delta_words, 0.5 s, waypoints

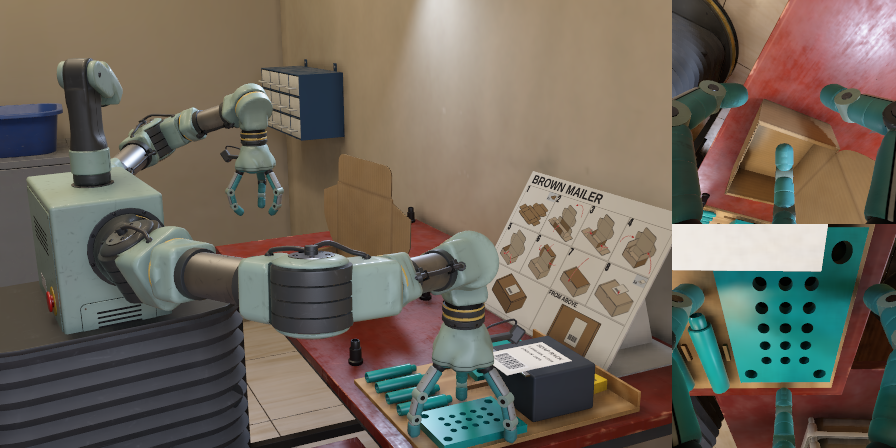R 167 579 1030, 0 100 0, -15 0 -99, 137, tips 0 -77 146, 66 38 146, -67 38 146. L -193 434 1749, 0 100 0, 10 0 100, 67, tips 0 41 144, 36 -20 144, -36 -20 144. Base. Camera 604, -1 26 96, 100 3 0

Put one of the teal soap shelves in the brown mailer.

R down 2 tipaway 0 close 28t500513500i487492500m514493500 L away 1 tipaway 0 close 1t500499499i500500500m500500500 B500500500
